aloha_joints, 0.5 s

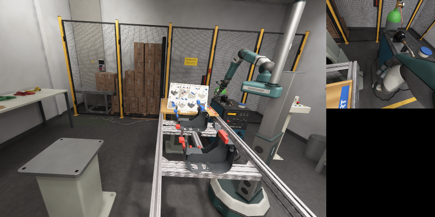R joints 26 62 92 -5 57, 631 -236 113, 33 40 -85, 33 -90 -29, 25, tips 15 27 124, 22 66 125, 4 67 125. Torso joints 937. Base. Camera -408 1323 517, 77 -54 -34, -56 -83 5
[0.449, 1.089, 1.608, -0.094, 0.990, 0.26, 0.015, 0.027, 0.124, 0.022, 0.066, 0.125, 0.004, 0.067, 0.125, 0.937, 0.000, 0.000, 0.000]

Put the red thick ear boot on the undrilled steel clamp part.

[0.443, 1.091, 1.605, -0.092, 0.994, 0.26, 0.015, 0.027, 0.124, 0.022, 0.066, 0.125, 0.004, 0.068, 0.125, 0.937, 0.083, 0.009, 0.215]
